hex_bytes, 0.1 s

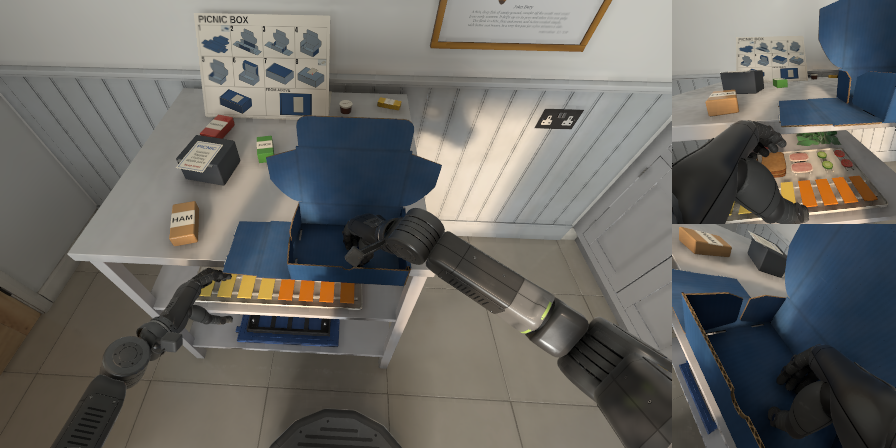R 45 595 402, -12 99 4, -46 -9 88, 30, tips 15 24 124, 21 69 125, 4 69 125, -12 69 122, -27 72 109. L -249 663 325, 58 72 37, 17 34 -92, 80, tips 15 1 125, 21 -94 126, 4 -94 126, -13 -94 121, -27 -92 108. Base. Head 3 51. Camera 1475, 0 78 63, 100 0 0

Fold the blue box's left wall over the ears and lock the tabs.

800800800800800800AFE8008008008008008008008008008008008008008008008747D17A17C37F68202AD800800800800800800800800800800800800800800800800800800800800
